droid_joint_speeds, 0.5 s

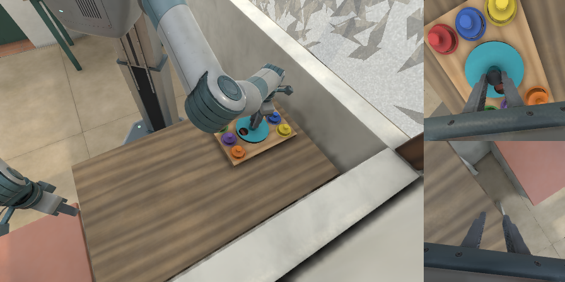R joints 75 0 -100 62 -99 75 -113, 656 73 99, 0 0 -100, -5 -100 0, 38. L joints 80 33 128 119 115 67 134, 133 630 81, 0 0 -100, 91 41 0, 31. Torso joints 892. Base. Camera 681 547 804, -49 -9 -87, -23 97 3

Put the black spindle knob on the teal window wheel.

[0.00, 0.00, 0.00, 0.00, 0.00, 0.00, 0.00, 0.70, -0.14, -0.09, -0.06, 0.00, 0.05, 0.17, -0.81, 0.81, 0.000, 0.000, 0.000, 0.000]
